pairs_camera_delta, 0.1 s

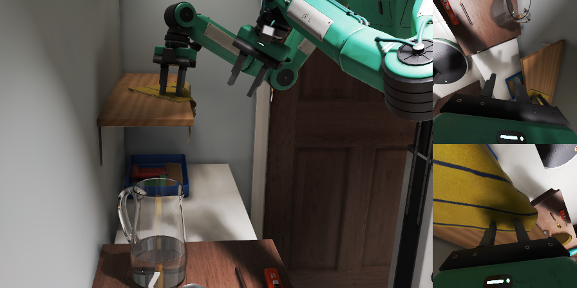R -127 -146 1317, -13 99 6, 91 14 -38, 40. L 57 -130 1053, -41 81 43, -83 -52 18, 40. Base. Camera 618, 2 -96 -30

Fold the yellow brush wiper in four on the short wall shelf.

R: position x=+0 y=+3 z=+1 rotation rx=+0.0 ry=+0.0 rz=-0.1 grip=+1 | L: position x=+0 y=+0 z=+0 | base forward=+0 left=+0 turn_left=+0.0
